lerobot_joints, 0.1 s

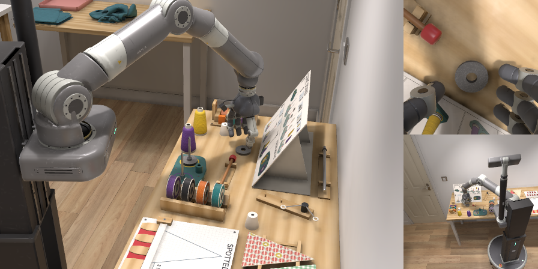R joints -44 62 -4 70 -10 56 -87, 565 451 67, 0 0 -100, -36 93 0, 68, tips 0 -46 176, 30 44 178, 0 45 178, -30 44 178. Torso joints 900. Base. Camera 416 -1146 1010, 0 86 -51, 100 1 1
{"j1.pos": -44.1, "j2.pos": 62.5, "j3.pos": -4.1, "j4.pos": 70.1, "j5.pos": -9.7, "j6.pos": 55.7, "j7.pos": -86.9, "grip.pos": 44, "thumb_x.pos": 0.0, "thumb_y.pos": -46.4, "thumb_z.pos": 176.0, "index_x.pos": 30.3, "index_y.pos": 44.1, "index_z.pos": 177.6, "middle_x.pos": 0.0, "middle_y.pos": 44.6, "middle_z.pos": 177.8, "ring_x.pos": -30.3, "ring_y.pos": 44.2, "ring_z.pos": 177.8, "t1.pos": 900.1, "forward.pos": 0.0, "left.pos": 0.0, "turn_left.pos": 0.0}

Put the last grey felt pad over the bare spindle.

{"j1.pos": -43.8, "j2.pos": 65.6, "j3.pos": -3.6, "j4.pos": 68.8, "j5.pos": -9.2, "j6.pos": 53.2, "j7.pos": -86.0, "grip.pos": 45, "thumb_x.pos": 0.0, "thumb_y.pos": -46.8, "thumb_z.pos": 176.1, "index_x.pos": 30.3, "index_y.pos": 43.8, "index_z.pos": 177.7, "middle_x.pos": 0.0, "middle_y.pos": 44.7, "middle_z.pos": 177.6, "ring_x.pos": -30.3, "ring_y.pos": 44.3, "ring_z.pos": 177.9, "t1.pos": 900.2, "forward.pos": 0.0, "left.pos": 0.0, "turn_left.pos": 0.0}
